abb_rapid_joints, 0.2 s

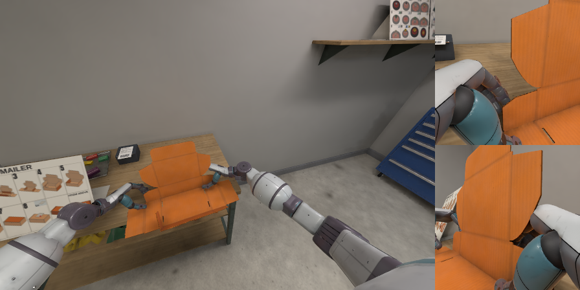R joints 40 33 -36 79 121 -47 -45, 691 -69 874, -13 80 -59, 73 47 49, 49, tips 22 25 150, 30 94 155, 6 95 154. L joints 28 53 -32 105 66 -33 31, 651 218 881, 5 -61 -79, -99 7 -12, 52, tips 21 -22 154, 30 -94 155, 6 -94 154. Torso joints 539. Base. Head -15 37. Camera 149 -23 1531, 77 -21 -60, -26 -97 0
T_ROB_R: MoveAbsJ [39.6,33.2,-36.2,79.4,121.3,-47.0,-45.3], vmax, fine, tool0;
T_ROB_R: g_MoveTo 48.9;
T_ROB_R: Set_thumb [21.8,24.9,150.0];
T_ROB_R: Set_index [29.7,93.8,154.5];
T_ROB_R: Set_middle [5.9,94.5,154.3];
T_ROB_L: MoveAbsJ [28.5,52.9,-32.0,105.1,65.6,-33.4,30.6], vmax, fine, tool0;
T_ROB_L: g_MoveTo 51.7;
T_ROB_L: Set_thumb [21.0,-21.8,153.6];
T_ROB_L: Set_index [29.6,-93.9,154.7];
T_ROB_L: Set_middle [5.5,-94.0,154.5];
Set_torso [538.7];
Set_base [0.0,0.0,0.0];
Set_head [-15.1,36.9];

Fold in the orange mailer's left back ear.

T_ROB_R: MoveAbsJ [39.4,32.8,-35.8,78.7,121.4,-47.2,-46.8], vmax, fine, tool0;
T_ROB_R: g_MoveTo 56.3;
T_ROB_R: Set_thumb [9.8,17.9,149.9];
T_ROB_R: Set_index [29.7,93.7,154.5];
T_ROB_R: Set_middle [6.0,94.6,154.2];
T_ROB_L: MoveAbsJ [23.7,53.9,-29.9,110.7,58.0,-33.2,36.5], vmax, fine, tool0;
T_ROB_L: g_MoveTo 51.6;
T_ROB_L: Set_thumb [21.0,-22.1,153.5];
T_ROB_L: Set_index [29.6,-94.3,154.7];
Set_base [0.0,-0.1,0.0];
